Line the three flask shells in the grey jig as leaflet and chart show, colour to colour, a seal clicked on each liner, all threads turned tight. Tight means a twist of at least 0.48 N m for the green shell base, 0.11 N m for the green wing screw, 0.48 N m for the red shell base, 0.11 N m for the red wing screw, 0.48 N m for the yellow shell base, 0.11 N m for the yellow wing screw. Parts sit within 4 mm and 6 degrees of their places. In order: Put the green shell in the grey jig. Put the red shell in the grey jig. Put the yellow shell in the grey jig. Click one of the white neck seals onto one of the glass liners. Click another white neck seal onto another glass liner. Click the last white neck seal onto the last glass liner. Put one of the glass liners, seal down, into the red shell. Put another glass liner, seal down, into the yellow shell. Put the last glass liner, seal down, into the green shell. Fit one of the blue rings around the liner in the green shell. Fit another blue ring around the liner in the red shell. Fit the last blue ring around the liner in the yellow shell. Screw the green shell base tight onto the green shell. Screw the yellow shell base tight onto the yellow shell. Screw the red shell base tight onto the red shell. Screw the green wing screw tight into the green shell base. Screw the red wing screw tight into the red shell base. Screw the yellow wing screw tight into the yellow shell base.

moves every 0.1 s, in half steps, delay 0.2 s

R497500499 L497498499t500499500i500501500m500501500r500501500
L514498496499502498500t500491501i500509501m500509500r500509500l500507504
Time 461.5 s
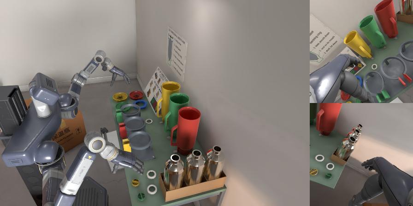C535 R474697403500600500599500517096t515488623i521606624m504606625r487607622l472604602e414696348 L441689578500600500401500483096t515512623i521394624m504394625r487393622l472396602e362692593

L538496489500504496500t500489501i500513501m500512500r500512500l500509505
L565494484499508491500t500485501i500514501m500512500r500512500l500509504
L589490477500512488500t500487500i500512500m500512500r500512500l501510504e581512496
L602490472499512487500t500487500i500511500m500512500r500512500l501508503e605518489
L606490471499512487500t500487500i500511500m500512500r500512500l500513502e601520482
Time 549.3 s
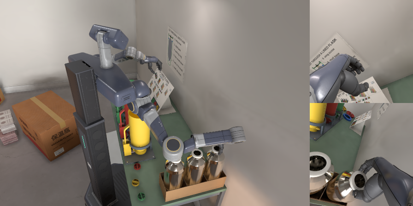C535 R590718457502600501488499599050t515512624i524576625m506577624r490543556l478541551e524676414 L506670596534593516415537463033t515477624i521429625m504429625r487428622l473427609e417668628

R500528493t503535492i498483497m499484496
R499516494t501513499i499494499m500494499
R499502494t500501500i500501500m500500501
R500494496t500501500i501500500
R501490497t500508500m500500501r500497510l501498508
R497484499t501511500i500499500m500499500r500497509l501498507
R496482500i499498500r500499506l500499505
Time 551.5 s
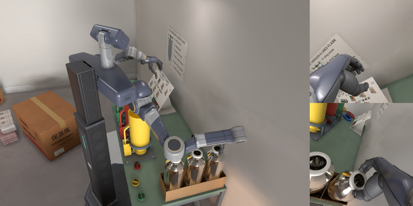C535 R591717457500600500488500599053t515512625i524580625m507580626r490541562l479539557e524675414 L507669596533593516415537463033t515477624i521429625m504429625r487428622l473427609e417667628

R497458502t501500500i501500500m500499500
R495448503502502499500t501498500i500502500m500502500
R494456501t500490500i500510500m500510500r500500501l500500501
R496474500i500510500m500510500r500500502l500500502
R497492499i500507500
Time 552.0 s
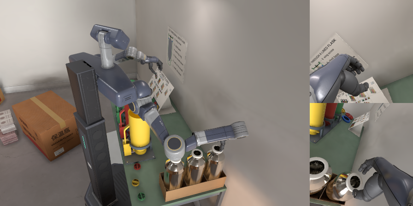C535 R591709457501600501489499599054t515512624i524580625m507581626r490541563l479539557e524672413 L507669596533593516415537463033t515477624i521429625m504429625r487428622l473427609e417667628

Rr500500502
hold
Rr500499501
Rr500499501l500500501
R496498500
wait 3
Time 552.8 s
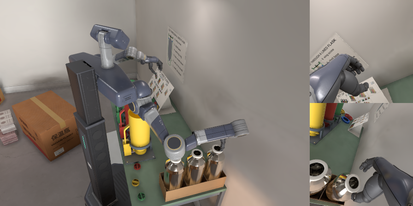C535 R590707457501600501489499599070t515504624i524589625m507590626r490540566l478539560e524671413 L507670596533593516415537463033t515477624i521429625m504429625r487428622l473427609e417667628

Rt500499500i500503500
Rt500489500i499513497m499507499r499500506l501499501
Rt500476495i498526491m499521494r498509528l501498514
Rt500467487i498534484m498531489r495545547l497520540
Rt500471483i498525487m498530487r496583534l492563539
Rt498482486i499516489r498579511l489585509
Rt500493492m499511492r502543494l494563488
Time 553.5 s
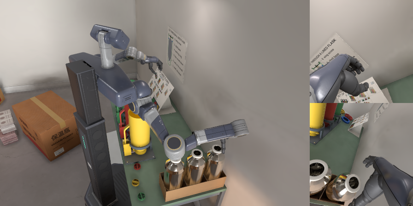C535 R590707457501600501489499599096t515476618i522620614m505614618r487562607l478544590e524671413 L507670596533593516415537463033t515477624i521429625m504429625r487428622l473427609e417667628

Rt501498497r502518491l499526483
Rl501507492
Rl500504495 L495500515499496498500
L488500542497490495500
Rl499504496 L483500573495482491500
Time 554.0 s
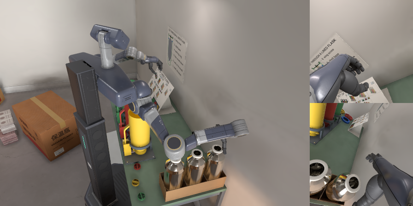C535 R590707457501600501489499599096t515464606i521630607m504630608r487630605l471620589e524671413 L507670596533593516415537463033t515477624i521429625m504429625r487428622l473427609e417667628

L477500598493476488500
Rl499504496 L476500596493476488500e447534485
Re499494498 L478500576495480491500e461522489
L486500548497488495500e479514492
Le491506496
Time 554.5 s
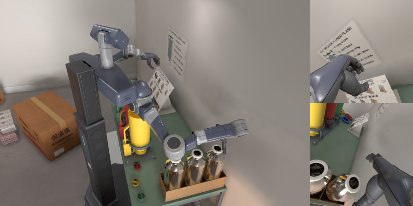C535 R590707457501600501489499599096t515464606i521630607m504630608r487630605l469625584e524672413 L502670617538591517426541446033t515477624i521429625m504429625r487428622l473427609e405676625

hold
L497500499
hold
B497501496
B490502485
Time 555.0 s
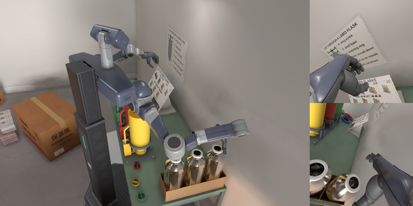C535 R590707457501600501489499599096t515464606i521630607m504630608r487630605l470624585e524671413 L502670622539590518429542443033t515477624i521429625m504429625r487428622l473427609e402677624

R495498499 B480505470
B470508455
L490494494 B462511443
B457512435
B454513432
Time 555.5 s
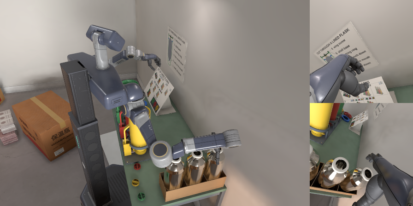C535 R575708436500600501500499600096t515464606i521630607m504630608r487631605l470624585e509671402 L505670609540591513423541451033t515477624i521429625m504429625r487428622l473427609e404677623

B455513433
B459512437
B464510445
B472508457
B482505472
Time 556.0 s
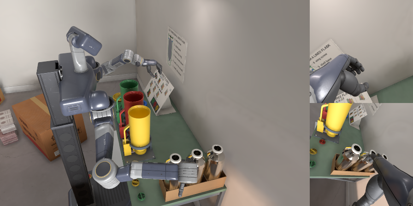C535 R531707395501600501524499597096t515464606i521630607m504630608r487631605l470624585e459671378 L506670580543590503414542472033t515477624i521429625m504429625r487428622l473427609e413677618

B492502487
hold
hold
hold
hold
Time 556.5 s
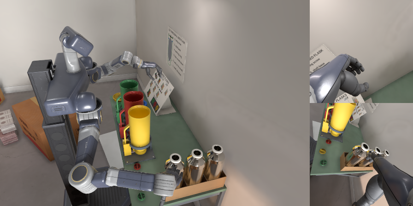C535 R518707385501600501531499595096t515464606i521630607m504630608r487631605l470624585e439671372 L505670572543590500412542478033t515477624i521429625m504429625r487428622l473427609e415677615

R493496500499500498500
hold
hold
hold
R517496520509512492500t500506506i500492507m500493507r500492507l502495506
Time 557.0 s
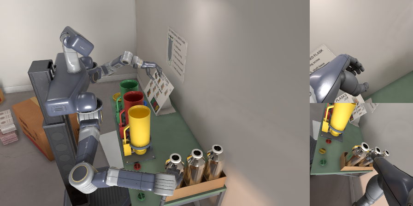C535 R518707385501600500531499595096t515464606i521630607m504630608r487631605l470624585e439671372 L505670572543590500412542478033t515477624i521429625m504429625r487428622l473427609e415677615

R537494543519524484500t500509508i500495505m500496504r500494505l501497504
R555492561527536479500t500501501i500499501m500500499r500495504l501497503
R569488573534544475500t500499499i500497502m500497502r500497502l501497503e488560519
R574488577539546472500t500501501i500495504m500495504r500495504l501497503e487568524
R571488576541546471500i500495504m500496504e486576532
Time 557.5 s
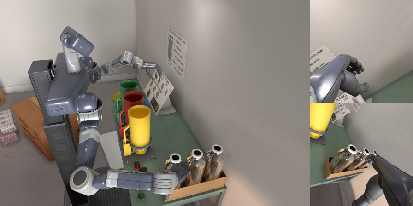C535 R528706396515598514549480585096t515469611i521626611m504627611r487624610l471619590e438678374 L505670572543590500412542478033t515477624i521429625m504429625r487428622l473427609e415677615

R566486575542544473500t500504503i500496503m500495504e485582541
R562486573542544473500t500504502e488582549
R554488570543544470500t500503502e485584560
R545488568543544470500t499500500
R536488565544544472500t499500500i500498501m500499500
